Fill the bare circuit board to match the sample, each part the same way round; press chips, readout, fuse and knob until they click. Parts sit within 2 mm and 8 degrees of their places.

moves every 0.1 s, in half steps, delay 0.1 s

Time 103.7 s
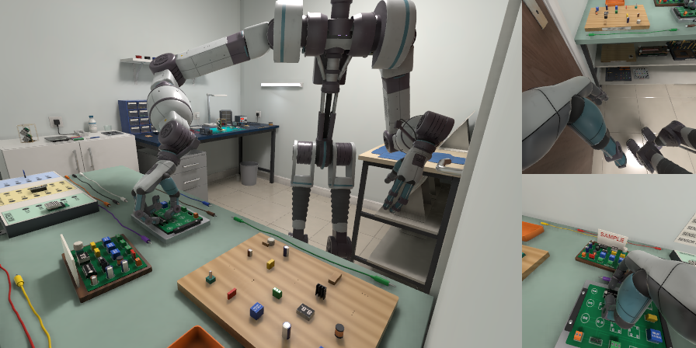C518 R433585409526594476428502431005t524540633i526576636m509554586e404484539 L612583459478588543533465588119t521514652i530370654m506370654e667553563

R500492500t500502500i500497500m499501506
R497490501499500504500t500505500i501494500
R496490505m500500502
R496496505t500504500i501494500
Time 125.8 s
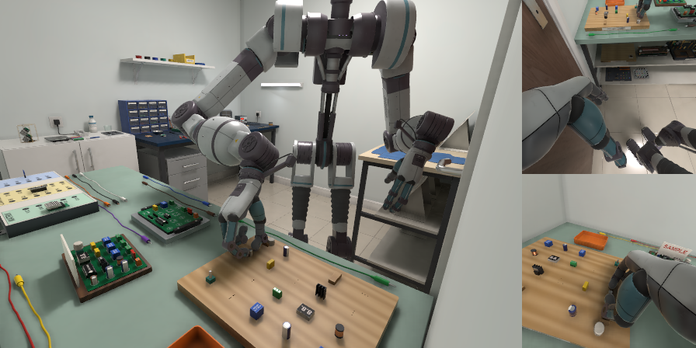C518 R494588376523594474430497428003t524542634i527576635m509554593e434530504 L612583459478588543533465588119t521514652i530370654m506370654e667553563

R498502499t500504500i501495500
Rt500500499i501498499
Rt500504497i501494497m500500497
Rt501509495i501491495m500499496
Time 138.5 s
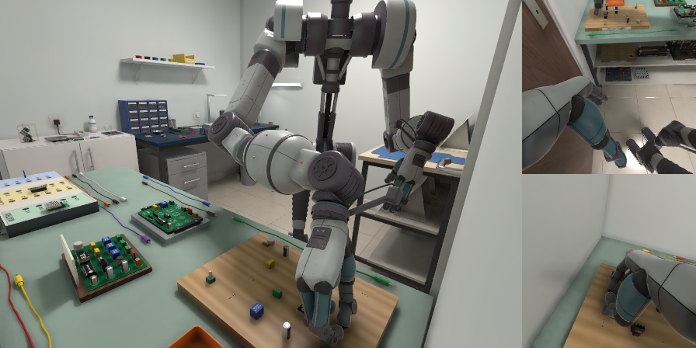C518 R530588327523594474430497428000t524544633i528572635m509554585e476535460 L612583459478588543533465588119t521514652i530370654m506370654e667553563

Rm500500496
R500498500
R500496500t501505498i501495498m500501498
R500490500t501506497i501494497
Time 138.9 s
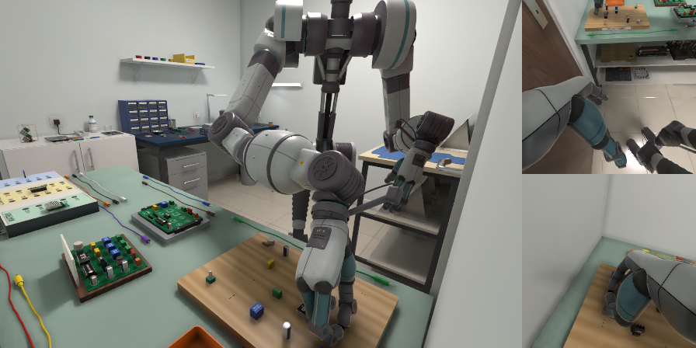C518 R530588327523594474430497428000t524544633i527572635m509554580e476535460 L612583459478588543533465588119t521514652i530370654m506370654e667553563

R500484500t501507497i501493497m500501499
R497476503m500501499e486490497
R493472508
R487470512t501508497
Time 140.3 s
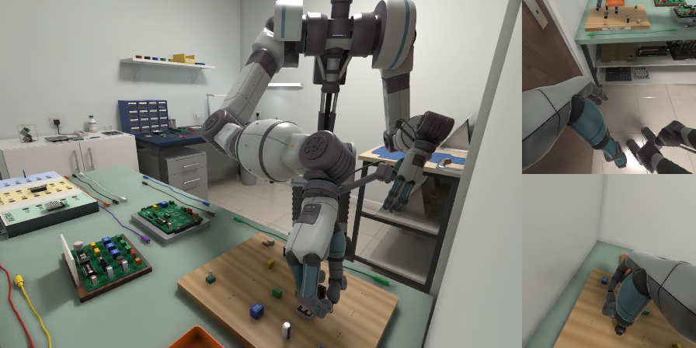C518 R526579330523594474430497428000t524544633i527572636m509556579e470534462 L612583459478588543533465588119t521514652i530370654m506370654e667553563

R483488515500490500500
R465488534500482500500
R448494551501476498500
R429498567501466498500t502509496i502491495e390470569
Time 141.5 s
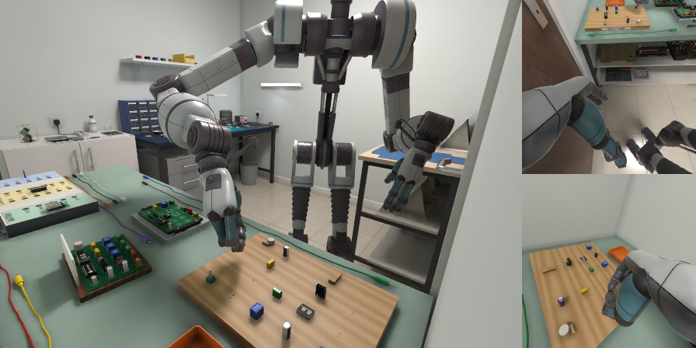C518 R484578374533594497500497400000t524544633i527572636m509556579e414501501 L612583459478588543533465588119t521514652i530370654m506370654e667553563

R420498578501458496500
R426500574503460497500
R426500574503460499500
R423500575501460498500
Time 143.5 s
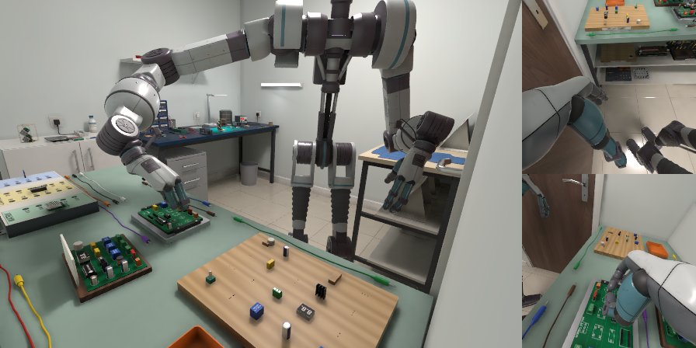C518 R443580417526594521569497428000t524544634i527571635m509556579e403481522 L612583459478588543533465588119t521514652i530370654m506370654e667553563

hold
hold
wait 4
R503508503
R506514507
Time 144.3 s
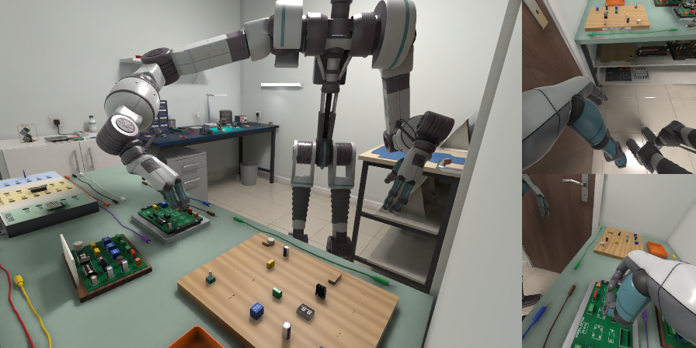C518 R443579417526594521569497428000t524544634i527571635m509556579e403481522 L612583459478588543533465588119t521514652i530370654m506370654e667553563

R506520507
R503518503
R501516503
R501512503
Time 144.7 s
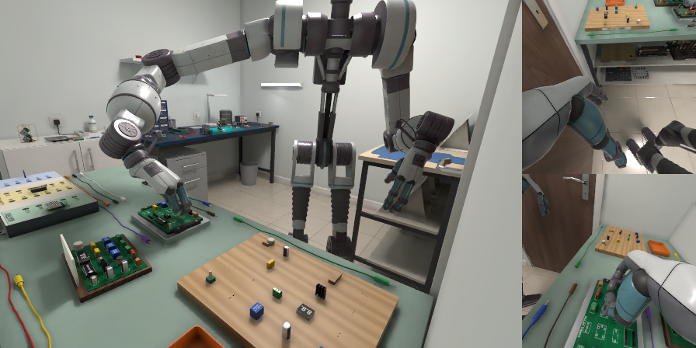C518 R444583418526594521569497428000t524544634i527571635m509556579e404483522 L612583459478588543533465588119t521514652i530370654m506370654e667553563

R500508500
R500508500
Rt501506497i501494497
R502510501t501507497i501493497
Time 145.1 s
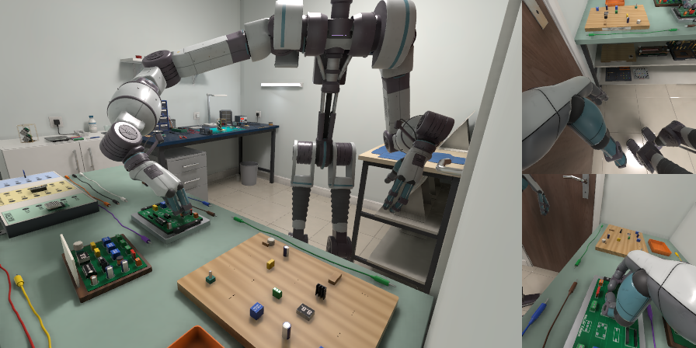C518 R444584418526594521569497428000t524544633i527571635m509556579e404484521 L612583459478588543533465588119t521514652i530370654m506370654e667553563

Rt501508496i501492496
R501510503t502510496i502491496
Rt502511495
Ri502490495
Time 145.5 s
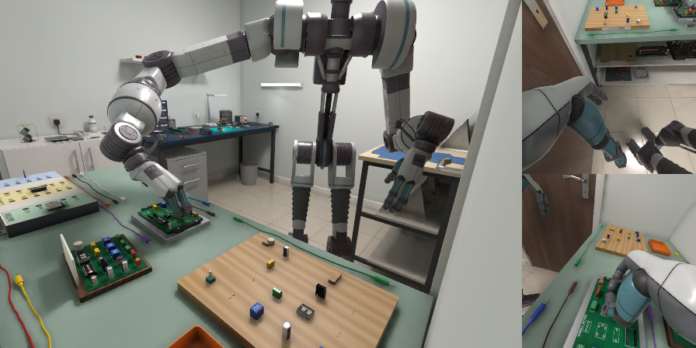C518 R444584418526594521569497428000t524544633i527571635m509556579e404484521 L612583459478588543533465588119t521514652i530370654m506370654e667553563

hold
R502506501
R504502501
hold
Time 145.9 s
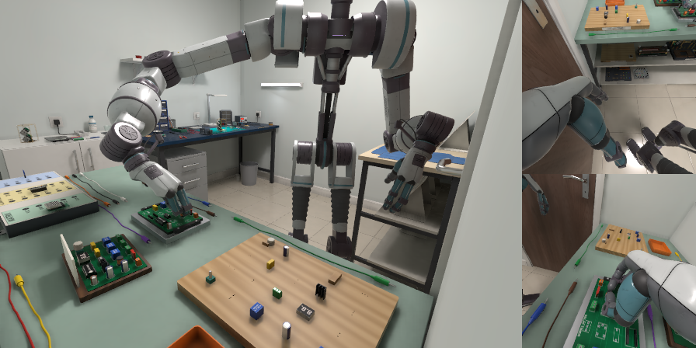C518 R444584418526594521569497428000t524544633i527571635m509556579e404484521 L612583459478588543533465588119t521514652i530370654m506370654e667553563

R503502503
R501502503
R499502504
hold
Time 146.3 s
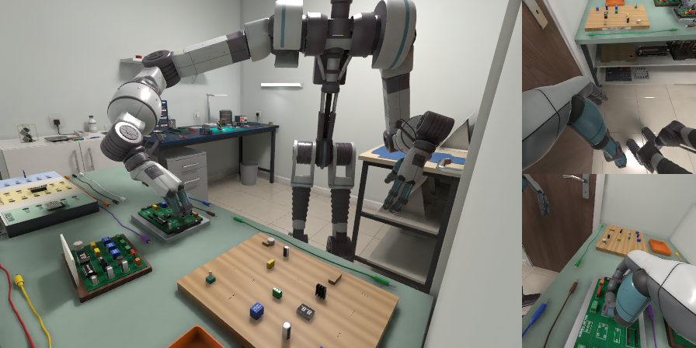C518 R444584418526594521569497428000t524544633i527571635m509556579e404484522 L612583459478588543533465588119t521514652i530370654m506370654e667553563

R497502501
R498502499
R499502497
hold
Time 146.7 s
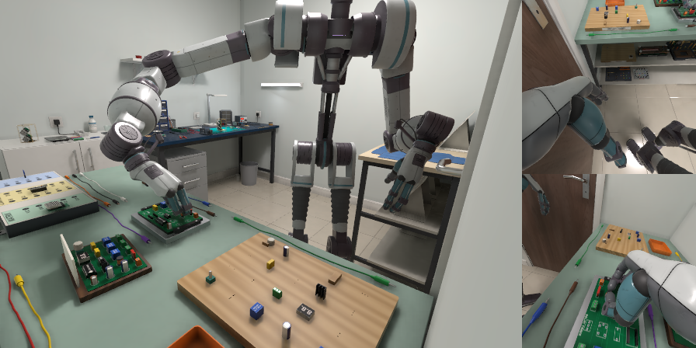C518 R444584418526594521569497428000t525544633i527571635m509556579e404484522 L612583459478588543533465588119t521514652i530370654m506370654e667553563

R501502496
R503502499
R504504500
R502504501
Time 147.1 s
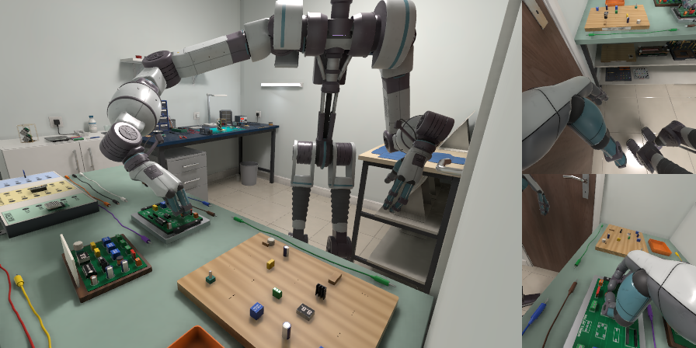C518 R444584418526594521569497428000t525544633i527571635m509556579e404484521 L612583459478588543533465588119t521514652i530370654m506370654e667553563

R499506502
hold
hold
R500504504
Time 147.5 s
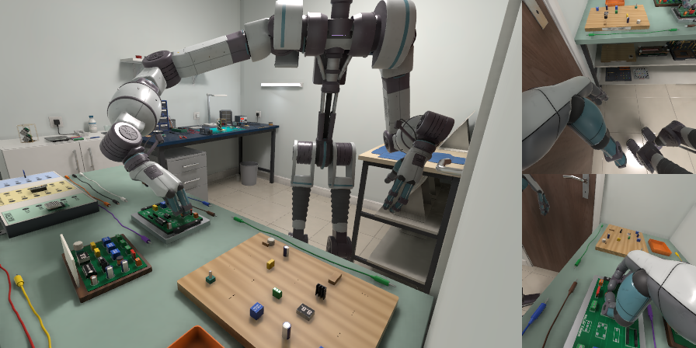C518 R444584418526594521569497428000t525544633i527571635m509556579e404484521 L612583459478588543533465588119t521514652i530370654m506370654e667553563

R502502505
R500502504
R497502501
R496502499
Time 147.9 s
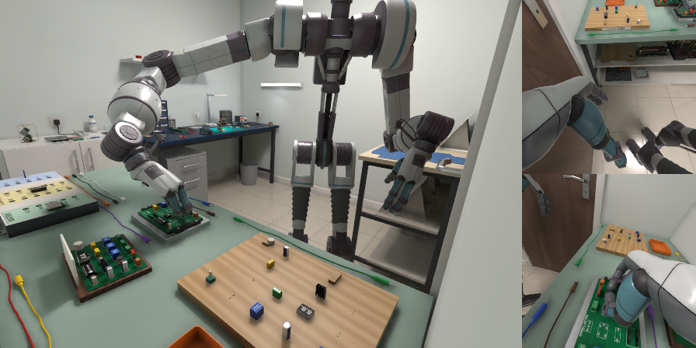C518 R444584418526594521569497428000t525544633i527571635m509556579e404483522 L612583459478588543533465588119t521514652i530370654m506370654e667553563

R497502497
R500502496
R501502496t500510495i501492496
R505502498t500506497i501495498
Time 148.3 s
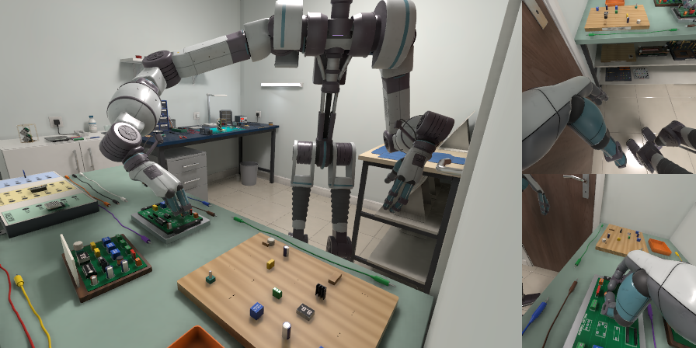C518 R443584418526594521569497428000t525544633i527571635m509556579e404484521 L612583459478588543533465588119t521514652i530370654m506370654e667553563

R506502500t500505498i501496499
R506502502t501506497i501495498
R502504505t501507497i501493497
Rt501508496i501492496
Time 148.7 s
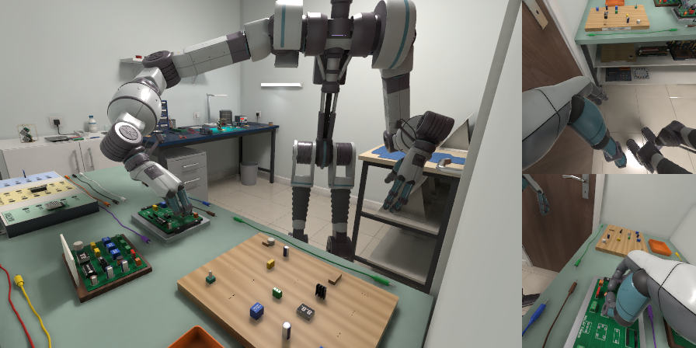C518 R444584418526594521569497428000t524545633i527571635m509556579e404484522 L612583459478588543533465588119t521514652i530370654m506370654e667553563

R500504506t501509496i501491496
R499504504t502511495i502490495
R498506499
hold
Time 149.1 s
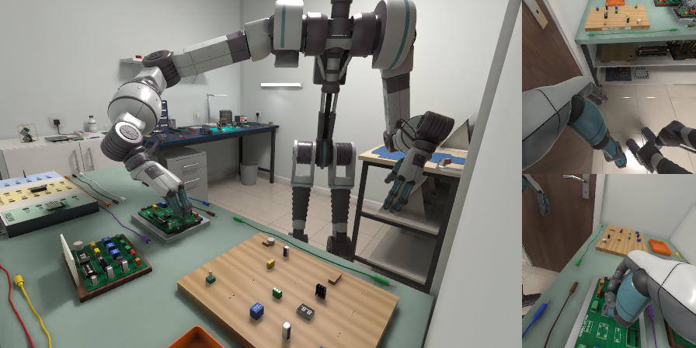C518 R444584418526594521569497428000t524545633i527571635m509556579e404484522 L612583459478588543533465588119t521514652i530370654m506370654e667553563

hold
hold
R499504502
R497502501
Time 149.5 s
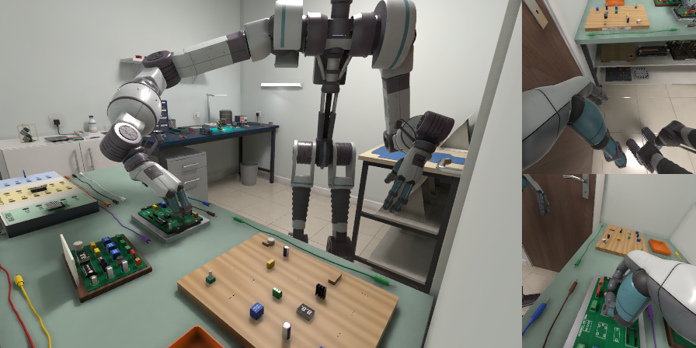C518 R444584418526594521569497428000t525545633i527571635m509556579e404484522 L612583459478588543533465588119t521514652i530370654m506370654e667553563

R498502499
R500502496
R503502497
R507502498t501510495i501492496
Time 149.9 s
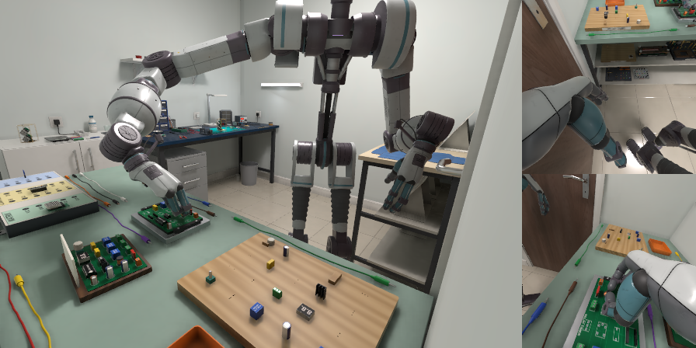C518 R443584417526594521569497428000t525545633i527571635m509556579e404484521 L612583459478588543533465588119t521514652i530370654m506370654e667553563

R506502502i502491495
R504502506t501511494i502490495
R502502507
R498502506
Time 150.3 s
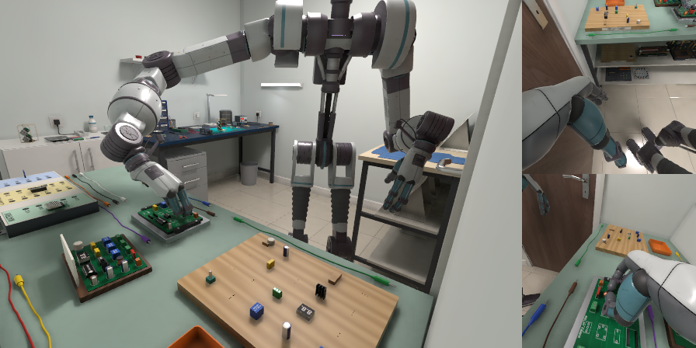C518 R444584418526594521569497428000t524545633i527571635m509556579e404484522 L612583459478588543533465588119t521514652i530370654m506370654e667553563

R494502504t501509495i501492496
R493502502t502511495i502491496e499494497
R494502498i502490495
R498502495t501510495i501491496
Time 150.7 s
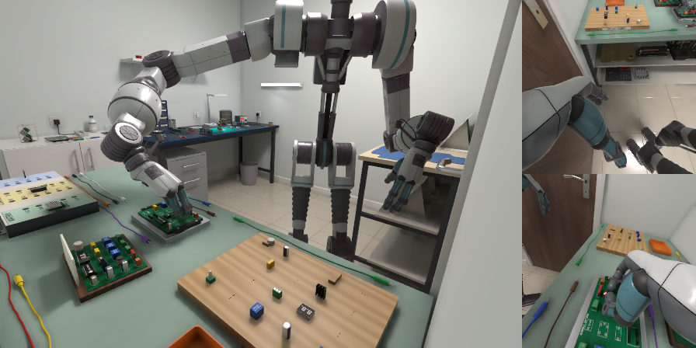C518 R443584418526594521569497428000t524545633i527571636m509556579e404483522 L612583459478588543533466588119t521514652i530370654m506370654e667553563

R503504497t501506497i501494497
R504504500t501505497i501495498
Rt501506497i501494497
Rt501508496i501493496
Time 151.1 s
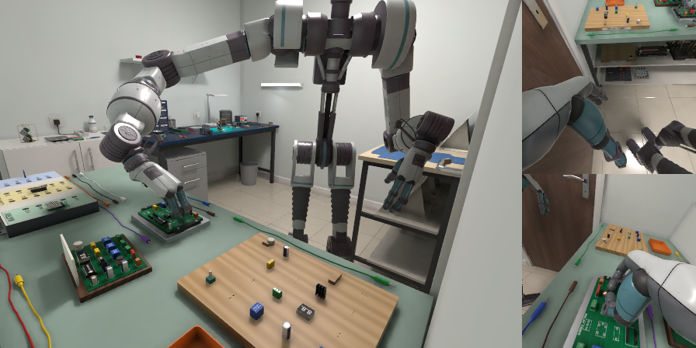C518 R443585418526594521569497428000t525545633i527571636m509556579e404483521 L612583459478588543533465588119t521514652i530370654m506370654e667553563

Rt501509496i501492496
Rt501510495i502491495
Rt501511495i502490495
R503502499
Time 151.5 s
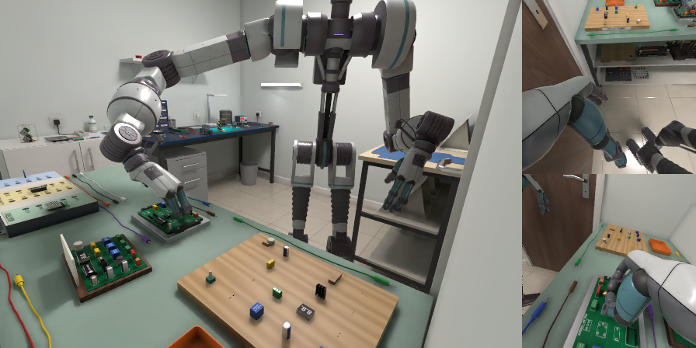C518 R443585418526594521569497428000t524545633i527571635m509556579e404483521 L612583459478588543533465588119t521514652i530370654m506370654e667553563

hold
R501502498
R501500498
hold
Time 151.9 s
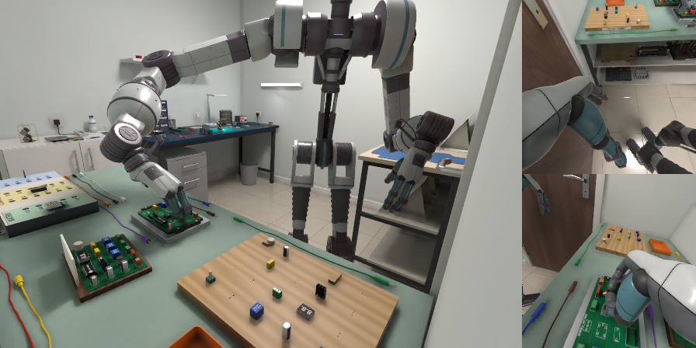C518 R444585418526594521569497428000t524545633i527571636m509556579e404484521 L612583459478588543533465588119t521514652i530370654m506370654e667553563

Rt501507496i501493496
Rt501504498i501495498
hold
hold
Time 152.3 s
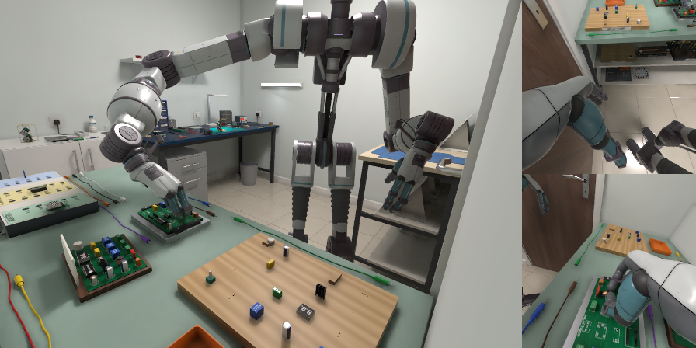C518 R444585417526594521569497428000t524545633i527571636m509556579e404484521 L612583459478588543533465588119t521514652i530370654m506370654e667553563

R497502503
R493502506
hold
hold
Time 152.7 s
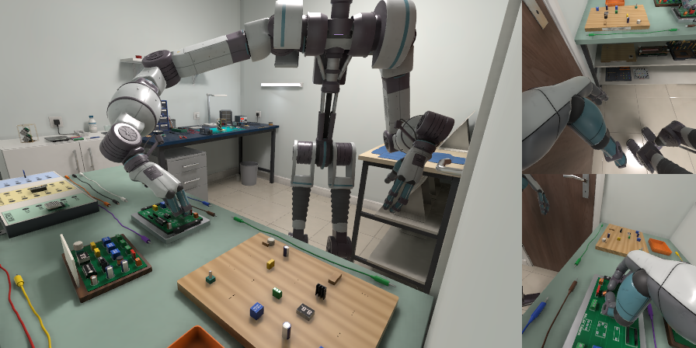C518 R443585418526594521569497428000t525545633i527571636m509556579e404483521 L612583459478588543533465588119t521514652i530370654m506370654e667553563

hold
R503500499
hold
R503500499
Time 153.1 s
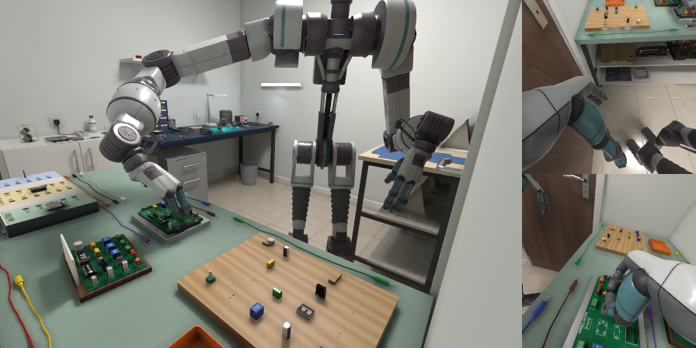C518 R443585418526594521569497428000t525545633i527571636m509556579e404483521 L612583459478588543533465588119t521514652i530370654m506370654e667553563

hold
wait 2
R503494499
R503488499
R503486499
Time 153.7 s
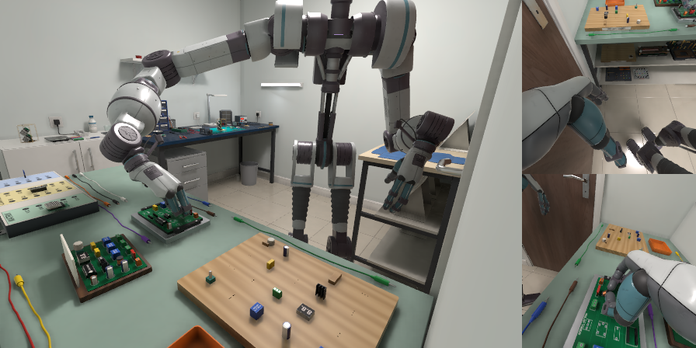C518 R444584418526594521569497428000t525545633i527571636m509556579e404483521 L612583459478588543533465588119t521514652i530370654m506370654e667553563

R502488501
hold
hold
hold
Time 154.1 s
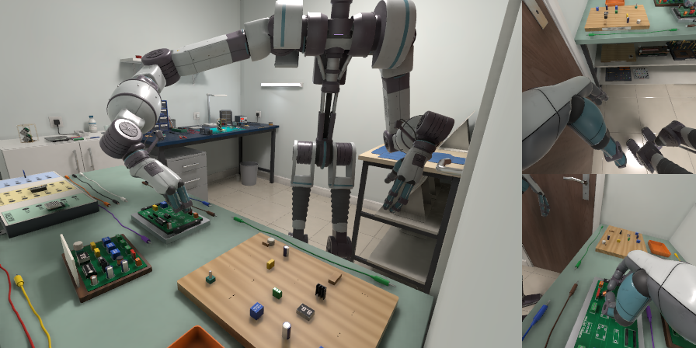C518 R444582418526594521569497428000t525545633i527571636m509556579e403482522 L612583459478588543533465588119t521514652i530370654m506370654e667553563

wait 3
R500498500
R500494500497500501500
R499494502493500506500
R501494503490500509500
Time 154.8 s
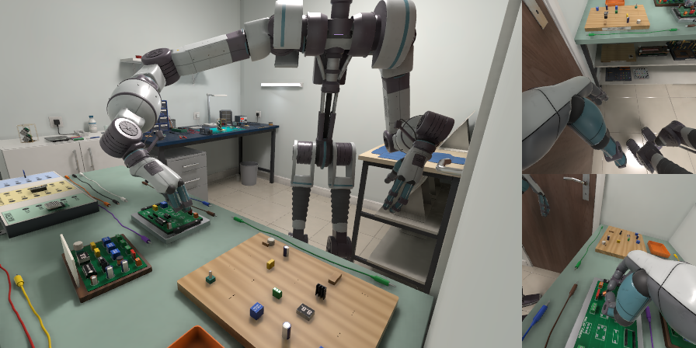C518 R444581418524595519569497428000t525545633i527571636m509556579e403481523 L612583459478588543533465588119t521514652i530370654m506370654e667553563

R503496503485500511500
R503496503480498514500
R501494503478498517500
R501494503478498517500
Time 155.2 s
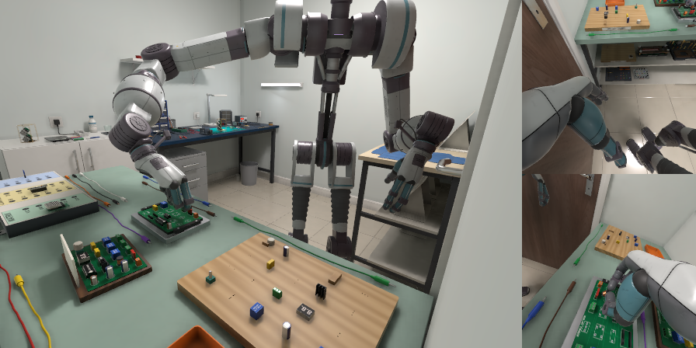C518 R444581418515599507570495429000t525545633i527571636m509556579e401475527 L612583459478588543533465588119t521514652i530370654m506370654e667553563

R501496503476498517500
R501498503476498517500
R499500502476498517500
R500500500476498517500
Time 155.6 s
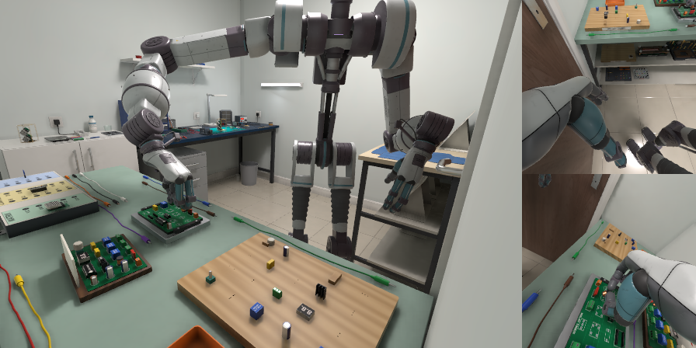C518 R443580417502600491572492431000t525545633i527571636m509556579e400469531 L612583459478588543533465588119t521514652i530370654m506370654e667553563

R499502502476498517500
R500502500476498517500i501495496
R500502500477500515500
R499504502480500514500i501495497
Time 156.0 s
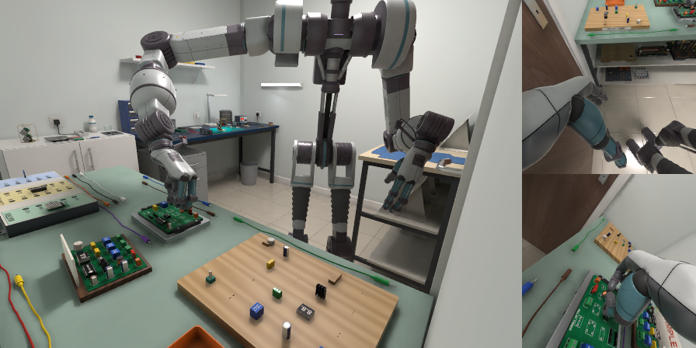C518 R442580417491596475574490433000t525545633i527571635m509556579e400465533 L612583459478588543533465588119t521514652i530370654m506370654e667553563

R501504503486498509500
R502502501488498508500
R502502501
R500502500495500502500
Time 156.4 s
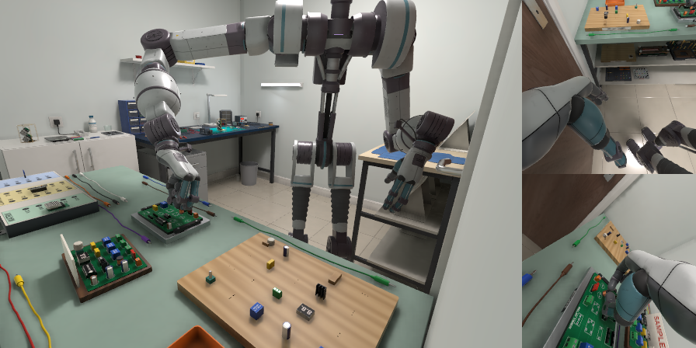C518 R443581417486593467575488435000t525545633i527571635m509556579e399464534 L612583459478588543533465588119t521514652i530370654m506370654e667553563

R499502502497500501500
hold
R500500500
hold
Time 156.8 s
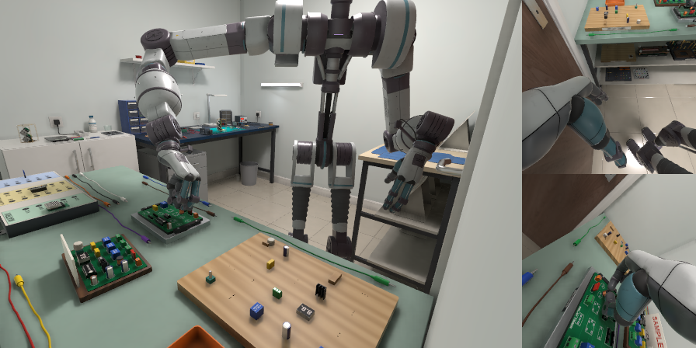C518 R443581417485593466575488435000t525545633i527571635m509556579e399464534 L612583459478588543533465588119t521514652i530370654m506370654e667553563

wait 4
R500504500
R500506500
R499506502
R499504502
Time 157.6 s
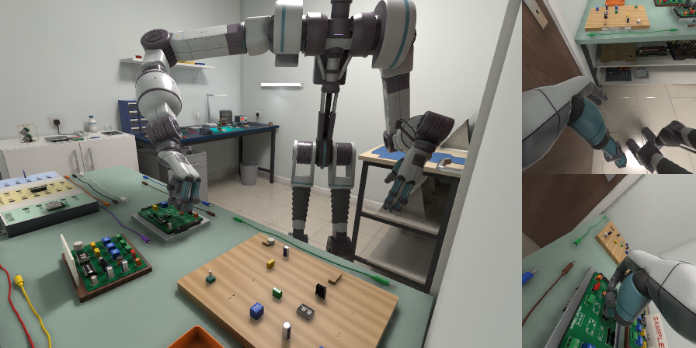C518 R443582417485593466575488435000t525545633i527571635m509556579e399464534 L612583459478588543533465588119t521514652i530370654m506370654e667553563

R500504500
R500504500
hold
hold
